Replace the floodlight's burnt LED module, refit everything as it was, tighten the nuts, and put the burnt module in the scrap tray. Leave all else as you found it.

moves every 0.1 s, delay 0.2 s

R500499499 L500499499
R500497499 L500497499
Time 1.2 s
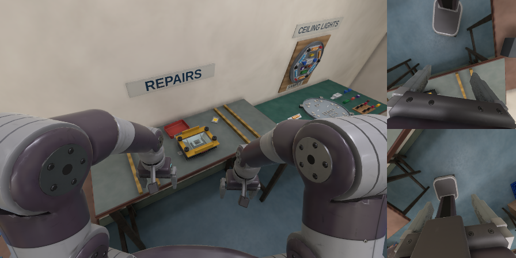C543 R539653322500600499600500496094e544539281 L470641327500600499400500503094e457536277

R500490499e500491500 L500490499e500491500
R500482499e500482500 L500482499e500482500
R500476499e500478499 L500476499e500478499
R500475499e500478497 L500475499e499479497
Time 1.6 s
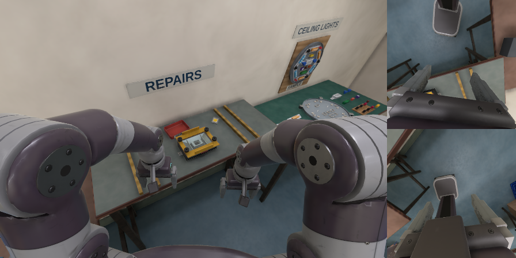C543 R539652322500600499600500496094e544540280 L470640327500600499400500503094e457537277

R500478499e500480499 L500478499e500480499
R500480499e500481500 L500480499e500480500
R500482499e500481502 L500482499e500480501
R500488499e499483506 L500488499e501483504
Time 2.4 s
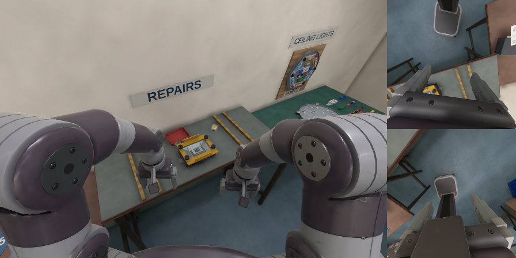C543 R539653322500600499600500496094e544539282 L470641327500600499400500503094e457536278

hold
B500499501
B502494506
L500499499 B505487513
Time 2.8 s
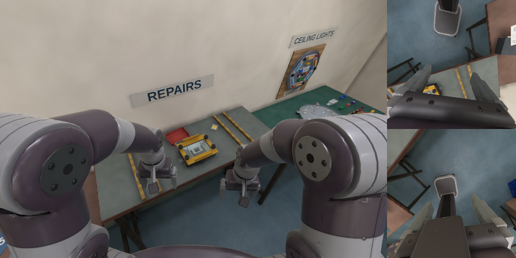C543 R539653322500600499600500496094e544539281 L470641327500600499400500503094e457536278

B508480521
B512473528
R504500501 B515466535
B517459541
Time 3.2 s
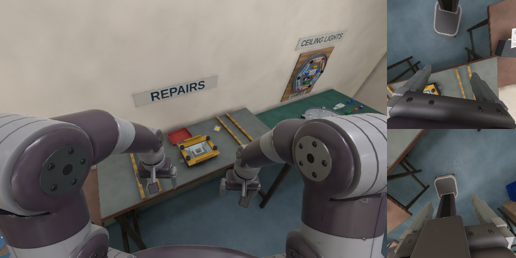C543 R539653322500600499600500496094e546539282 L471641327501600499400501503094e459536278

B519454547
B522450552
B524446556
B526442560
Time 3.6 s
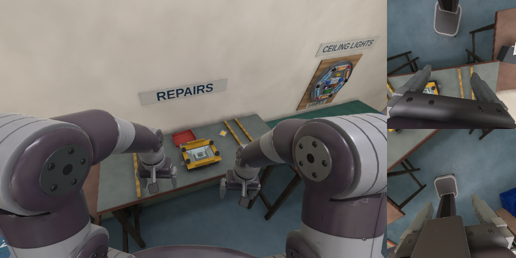C543 R539653322500600499600500496094e544539282 L471641327500600499400500504094e457536278

B527439563
B528438564
B528437565
B528437565
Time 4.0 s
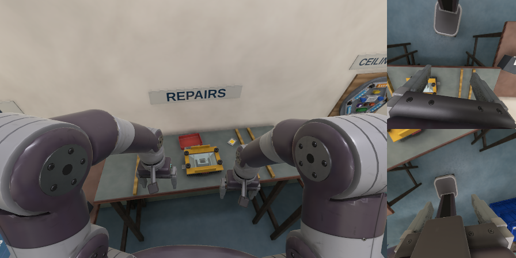C543 R539653322500600499600500496094e541539280 L470641327500600499400500503094e454536278

B528438565
B527440563
B526443560
B524446556
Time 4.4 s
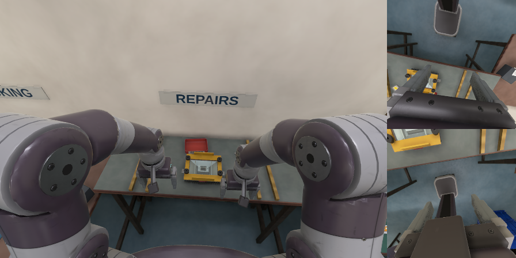C543 R538653322500600499600500496094e540539280 L470641327500600499400500503094e454536278

B522450552
B519454547
B517460541
B514467534
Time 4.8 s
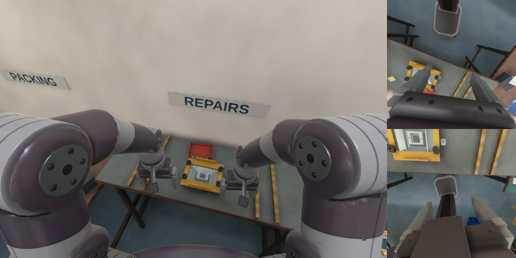C543 R538653322500600499600500496094e541539279 L470641327500600499400500503094e454536277

B511473527
B508480520
B505487513
B502495506
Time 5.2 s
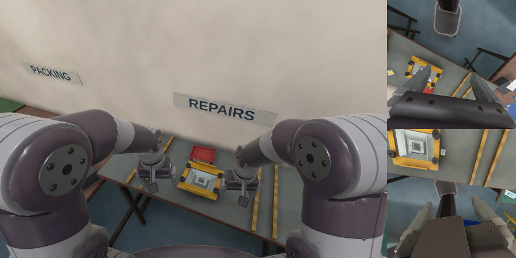C544 R538653322500600499600500496094e542539280 L470641327500600499400500503094e455536277

hold
hold
hold
hold
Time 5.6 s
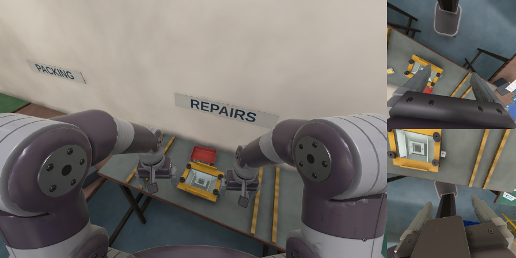C543 R538653322500600499600500496094e543539281 L470641327500600499400500503094e456536277

hold
hold
hold
hold
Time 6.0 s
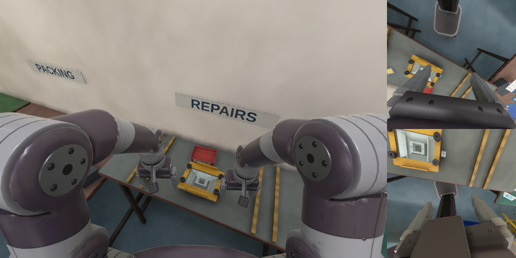C543 R539653322500600499600500496094e544539281 L470641327500600499400500503094e457536277

R497503504500511500460 L503503509500512500460
R494508511500523500460 L508508521500525500460
R492513519500535500460 L514513534500537500460
R490516525500544500500 L518516542500547500500
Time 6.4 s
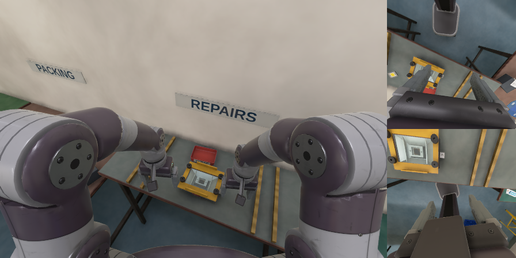C543 R538654324500600499599500484067e544540283 L472642330500600499401500516094e458536280

R489518526500548501500 L519518546501551500500
R488518525501550501500 L518518546501552500500
R488517523501550500500 L518517544501552500475
R489518522501549500500 L518517543502552499500
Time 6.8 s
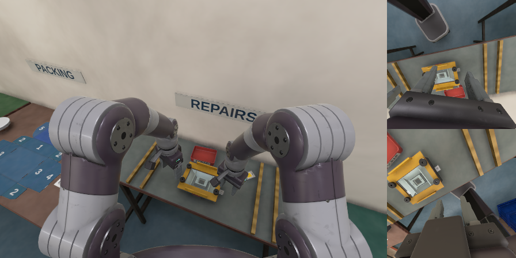C544 R533661334500600498567499426042e540545294 L479650348499600498436501577055e463543296

R490520520501550500500 L519517544502552499500
R492522517501550501500 L519518544501552500500
R494524513501549501500 L517521541501552500500
R496527509501549500500 L515524537501552499500
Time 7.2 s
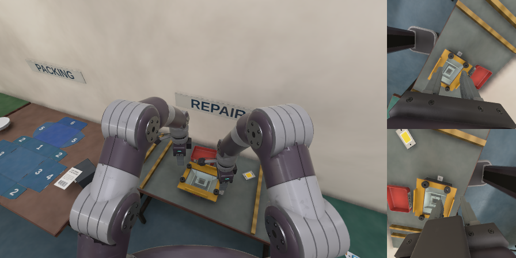C544 R530669343500600499506499400042e537553305 L486657365499600499500501600042e470556313

R497529504501549500500 L512529529501553499500
R498529500501547500500 L509534521502553499500
R500523499501537500500 L506540513502552499500
R500516498501526500500 L503543507502549500500
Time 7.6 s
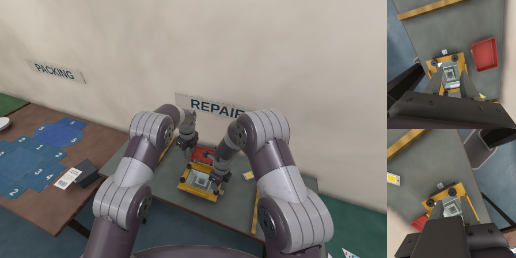C544 R528681347500600499436499423042e534563313 L493668381499600498572502569042e474573325

R500507498501513500500 L501536503502539500500
L500526500501527500500
R500499498500500500500 L500513498501514500500
L500503499501505499500
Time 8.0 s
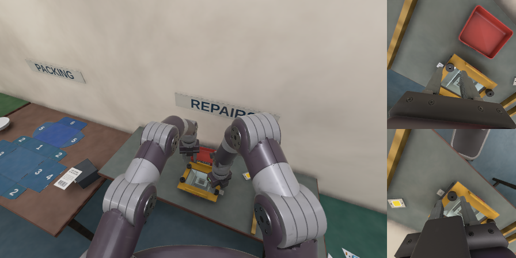C544 R528689347500600500410500456042e533568317 L495687385500600499600500500042e477586331

hold
hold
hold
hold
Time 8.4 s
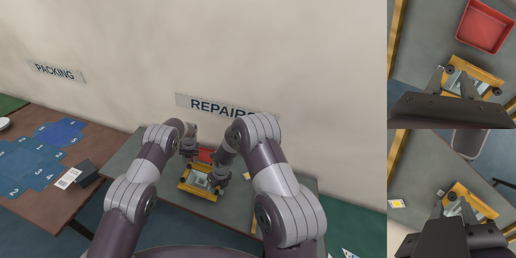C544 R528689347500600500410500456042e533568317 L495689385500600500600500491042e477589332

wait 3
R499499498 L499498497
hold
R500498498
L500499499
hold
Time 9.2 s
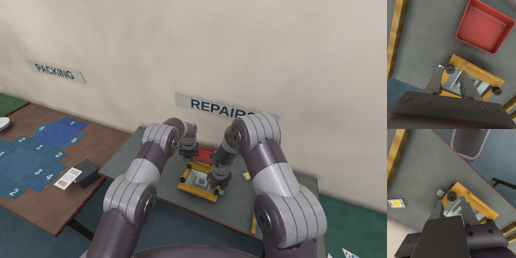C544 R527689347500600500410500456042e533568317 L495689385500600500600500491042e477588332

R500501499 L500501499
R500509498500501500500 L499509497500501501500
R499517498500502500500 L498518496
R499520498 L498521497500501500500
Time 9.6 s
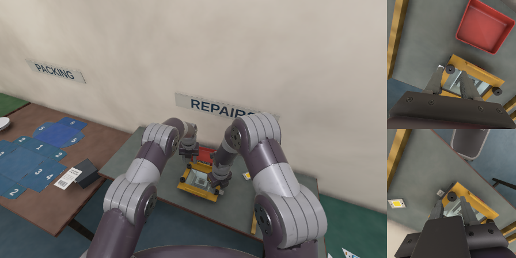C544 R528689347500600500410500456042e533568317 L495689385500600500600500491042e477588332

R499517499 L499518498
R500509499 L499510498
hold
R500499498 L500499498
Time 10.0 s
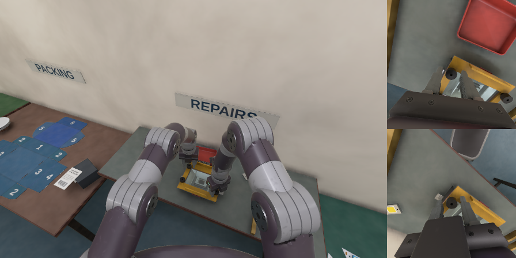C544 R527697346500600499409500457042e532575321 L494698384500600500600500490042e477594333

hold
hold
hold
hold
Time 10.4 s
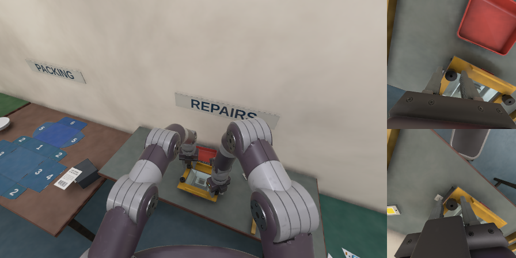C544 R527698346500600500410500457042e532575321 L494699384500600500599500490042e477595334

R499499500501500501491 L499500499500501500492
R499499500501500501460 L499500499500501500460
R500499499500500500465 L499499499500501500466
hold
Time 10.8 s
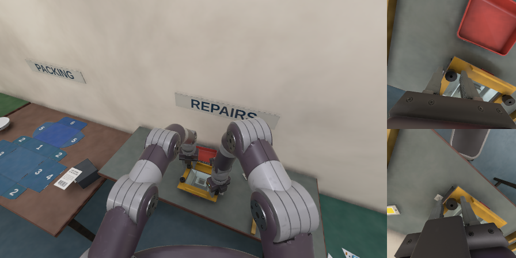C544 R527698347500600500410500457034e532575321 L494699384500600500599500489034e477595333

hold
R500499499500496500500 L499499499500496500500
R500499499500475500500 L499499499500475500500
R500499499500453499500 L500499499500453500500
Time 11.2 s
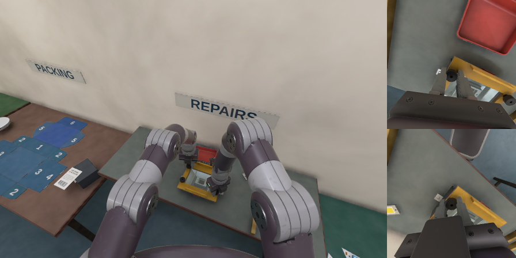C544 R527698347499600500410500457026e532575321 L494699384500600500599500489026e477595334

R500499499501443499500 L500499499500443500500
R500499499501442499500 L500499499501441499500
R500499499501442499500 L500499499501441499500
R500499499502441499500 L501499499501442499500
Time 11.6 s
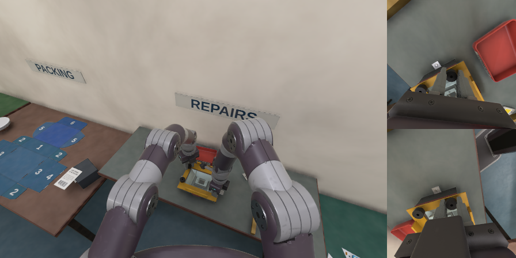C544 R527698347499600500459499409026e533575321 L494699384499600500583501556026e477595334

R500499500502441499500 L501499499501442499500
R500499500502441499500 L501499500501442499500
R500499500502441499500 L501499500501441499500
R500499500502442499500 L501499500502441499500
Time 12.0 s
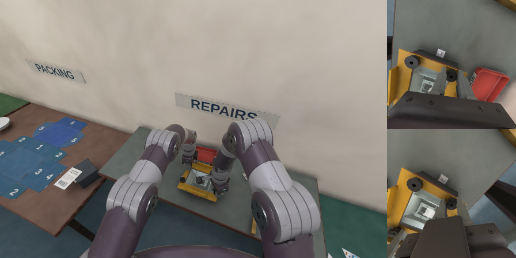C544 R527698346499600499536499407026e533575321 L494699383499600499519501598026e477595333

R500499500502442500500 L501499501502442499500
R500499500502442500500 L501499501502442500500
R500499500502442500500 L501499501502442500500
R500499500502442500500 L500500501502441500500
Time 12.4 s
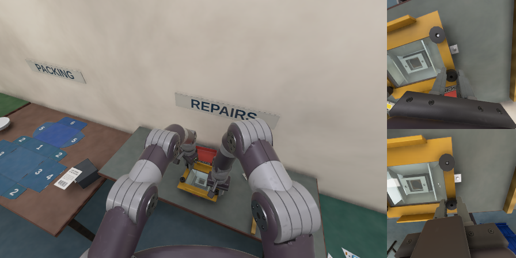C544 R527698347500600499598500481026e533575321 L494699383500600498427501568026e477595334

R500500500502441500500 L500500501502441500500
R499500500502441499500 L500500502502442500500
R499500500502442499500 L500500502502442500500
R499500500502442499500 L499500502501441500500
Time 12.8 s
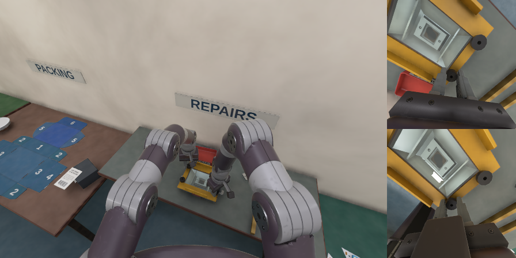C543 R527698347499600499583501556026e533576321 L494699384500600499400500496026e477596334

R499500500502441499500 L499500501501441501500
R499500500502441500500 L499500501501442501500
R499500500502442500500e499498503 L499500501501442501500e501503500
R499500500502442500500 L498500501501442501500
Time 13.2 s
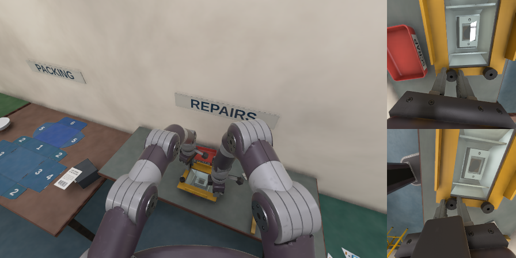C543 R527698347500600499507501600026e532576321 L494699384500600499441499419026e477596334

R499500500502442500500 L498500500501441501500
R499500499502441500500 L498500500501441501500
R499500499502441500500 L498500500501442500500
R499500499502446501500 L498500499501446500500
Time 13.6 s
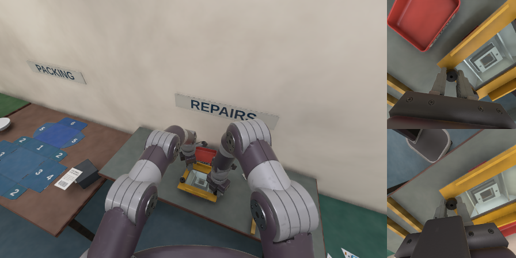C544 R527699347500600499420501559026e532576322 L494700384500600499538499407026e477597334

R499500499502467501500 L499500499501466501500
R499500499502489501500 L499500499
hold
hold
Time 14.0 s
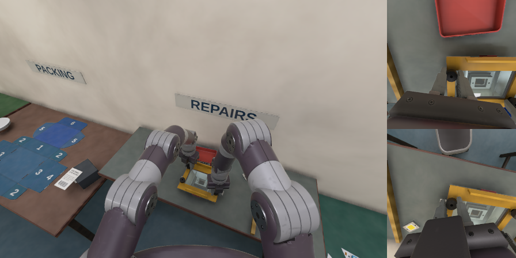C544 R527699347500600499400500500026e532576321 L494700384500600500585500447026e477597333

R499500499501525501510 L499500499500525501510
R499500499501550501507 L499500499500550501507
R500500499500559502500 L499500499501558501500
R500499499500559501500 L499499499501558501500
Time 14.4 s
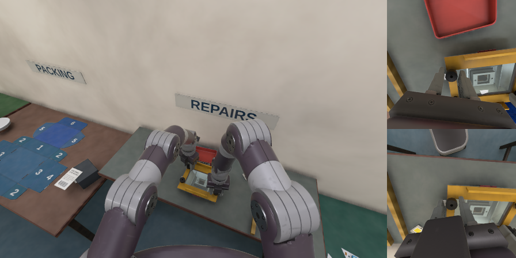C544 R527699347500600500403500525036e532576321 L494700384500600499569499427035e477597333

R500499499500558501500 L500499498500559501500
R500499499500558501500 L500498498499559500500
R500499499500559501500 L500498499500558500500
R499499499500558501500 L499499500500558500500
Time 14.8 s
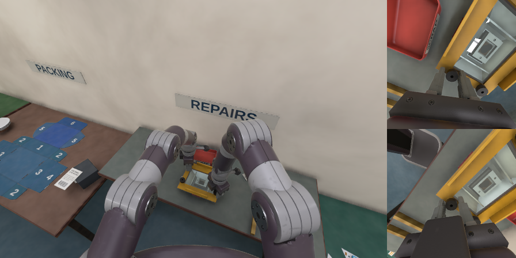C544 R527699347499600500460499592033e533576321 L494700384500600500486500401033e477596333

R499499499499558501500 L499499499500558501500
R500499499499558501500 L500499499500558501500
R500499499499559500500 L500499498500559501500
R500499499500559500500 L500499499500559500500
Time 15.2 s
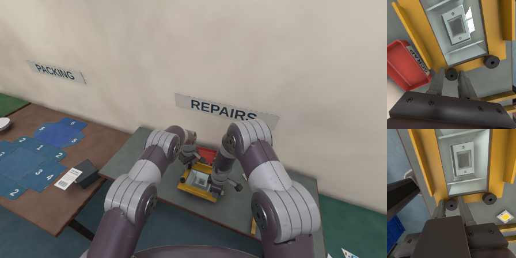C544 R527699347499600500547500588033e533576321 L494700384500600500414500449033e477597333

R500500499500558501500 L500499499500558500500
R500500498500558501500 L499499499500558501500
R500499499499558501500 L500499498500559501500
R499499499500558501500 L500499498500558501500
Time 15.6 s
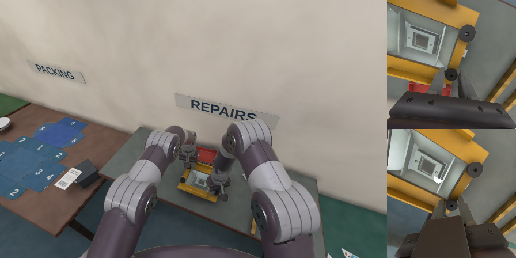C544 R527699347499600500598500518033e533576321 L494700384500600500407500536033e477597333

R500499499500559501500 L500499499500558501500
R500499498500559501500 L500499499500559501500
R500499499500558501500 L499499499500558500500
R499499499499558501500 L499499499500558500500
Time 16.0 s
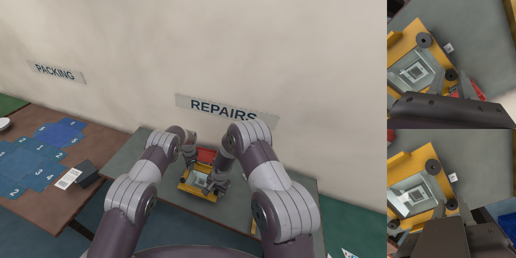C544 R527699347499600500575501434033e533576321 L494700384500600500471500596033e477597333

R499499499499558501500 L500499499500558501500
R500499499500558501500 L500499498500559501500
R500499499500559500500 L500499498500559501500
R500499499500559500500 L500499499500558500500
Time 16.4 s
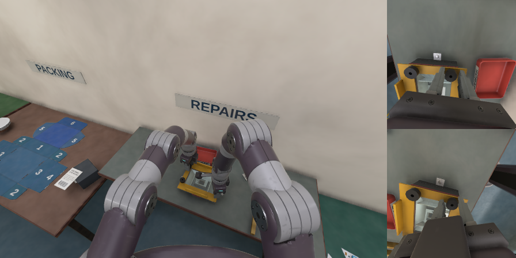C544 R527699347499600500496500400033e533576321 L494700384500600500556500583033e477597333

R500499499500558501500 L500499499500558500500
R500500498500554501500 L499499499500554500500
R500500499500533500500 L499499499500533500500
R500499499500511500500 L500499499500511500500
